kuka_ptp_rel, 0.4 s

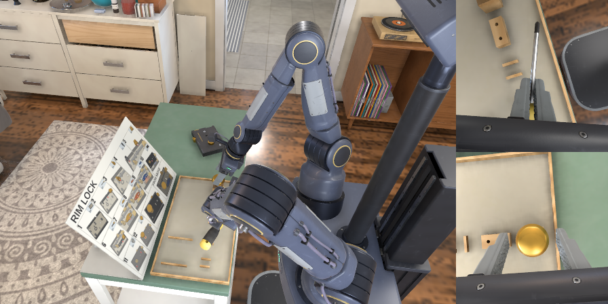R joints -35 27 -39 135 63 -3 115, 398 -208 87, 40 0 -91, 0 -100 0, 58. L joints -17 39 10 121 -5 17 96, 358 -32 83, 2 -43 -90, -92 35 -19, 5. Torso joints 565. Base. Camera 290 564 948, 7 -72 -69, -99 -12 3

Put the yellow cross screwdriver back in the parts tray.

R: PTP_REL {A1 0.04, A2 -0.03, A3 0.08, A4 0.04, A5 -0.02, A6 -0.07, A7 0.02}
L: PTP_REL {A1 -1.13, A2 7.58, A3 -3.07, A4 0.90, A5 7.88, A6 -7.96, A7 9.13}
L: GRIP(0.0)
